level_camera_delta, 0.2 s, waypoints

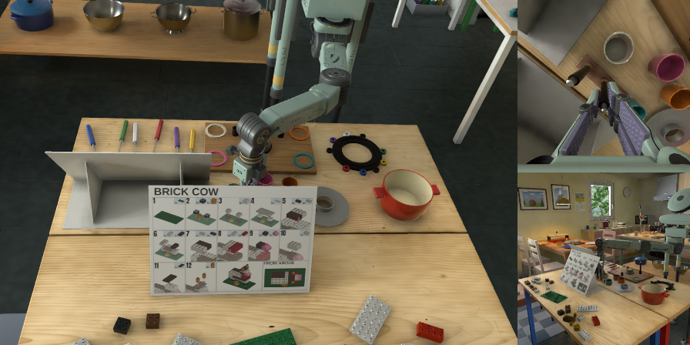R 60 1042 936, 0 100 0, 67 0 75, 13. Base. Camera 1139, 7 71 70, 100 -9 0

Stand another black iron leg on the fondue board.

R500500500500500500487 B500500500
